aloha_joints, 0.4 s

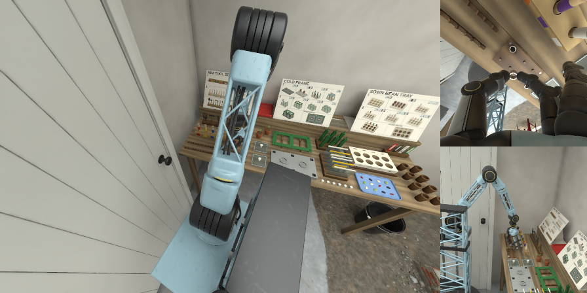R joints 85 30 12 124 -13 26 65, 194 -510 102, 1 0 -100, -62 -78 0, 12, tips 0 -20 176, 30 104 172, 0 16 178, -30 104 172. Torso joints 564. Base. Head -63 49. Camera -24 134 873, 30 -59 -75, -89 -45 0
[1.492, 0.532, 0.206, 2.168, -0.225, 0.458, 1.130, 0.08, 0.000, -0.020, 0.176, 0.030, 0.104, 0.172, 0.000, 0.016, 0.178, -0.030, 0.104, 0.172, 0.564, 0.000, 0.000, 0.000, -1.100, 0.852]

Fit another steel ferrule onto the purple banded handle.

[1.497, 0.562, 0.244, 1.907, -0.192, 0.697, 1.100, 0.00, 0.000, -0.014, 0.174, 0.030, 0.098, 0.175, 0.000, 0.007, 0.175, -0.030, 0.099, 0.174, 0.564, 0.000, 0.000, 0.000, -1.098, 0.851]
